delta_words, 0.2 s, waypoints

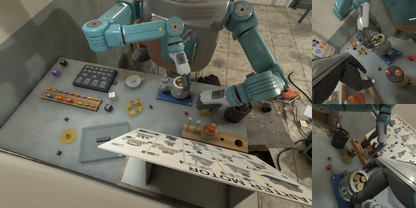R 97 540 450, 2 100 1, 25 0 -97, 82, tips 15 -2 124, 24 95 125, 6 95 125. L 178 535 298, 1 100 0, 96 0 -28, 14, tips 15 -26 124, 15 -68 125, 7 -43 74. Base. Camera 668, -3 85 52, 100 4 0

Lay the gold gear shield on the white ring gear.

R up 18 open 1t500500500i500500500m500500500 L right 0 open 1t500500500i500500500m499500499
